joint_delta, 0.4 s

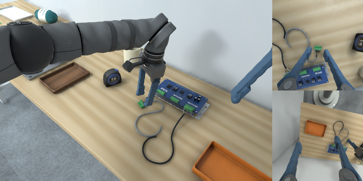R joints 103 34 -91 91 142 -119 86, 557 -161 1084, 0 0 -100, -20 98 0, 124. L joints 75 13 -80 45 -141 111 142, 670 161 843, -9 6 -99, 55 84 0, 46. Camera 216 -58 1325, 65 36 -67, 52 -86 4

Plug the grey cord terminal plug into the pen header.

L486484503467500476495500
